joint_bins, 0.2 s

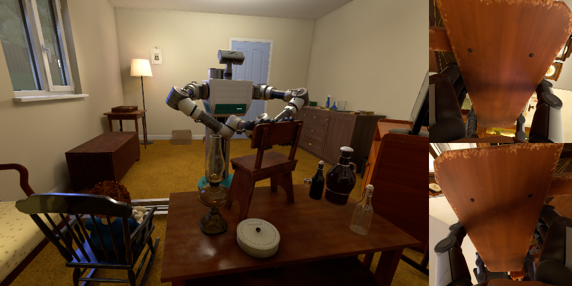R joints 87 35 -122 102 -28 -54 -54, 718 -82 445, 93 34 -11, -11 -2 -99, 110, tips 0 -68 146, 23 59 147, 0 60 147, -23 61 147. L joints 89 20 -126 106 -8 -84 -55, 698 51 444, 99 -4 -11, 11 2 99, 115, tips 0 73 146, 23 -59 147, 0 -59 147, -23 -60 147. Torso joints 543. Base. Camera 1436 -640 652, -90 35 -28, 36 93 2

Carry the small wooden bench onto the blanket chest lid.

130 129 129 130 131 128 126 191 128 130 128 128 124 128 128 126 128 128 125 128 130 129 129 131 130 128 126 199 128 122 129 128 133 128 128 132 128 128 132 128 128 128 128 128
